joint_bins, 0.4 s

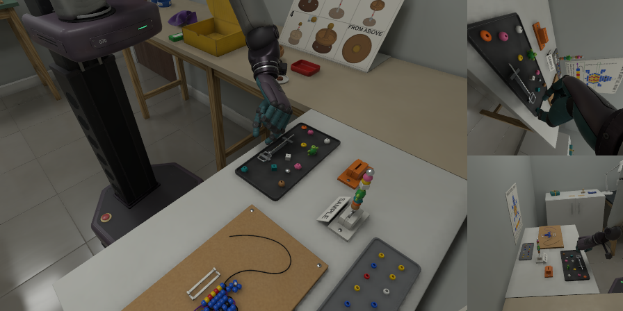R joints -22 61 6 94 91 -52 -84, 561 80 61, -8 -61 -79, 99 -13 0, 12, tips 15 28 124, 15 66 125, 6 44 74, -10 40 66, -21 39 60. Torso joints 767. Camera 842 -355 477, -48 55 -68, 78 63 -4

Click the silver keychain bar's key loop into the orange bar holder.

126 137 127 116 131 122 120 39 128 128 128 128 128 128 128 128 128 128 128 128 128 128 128 128
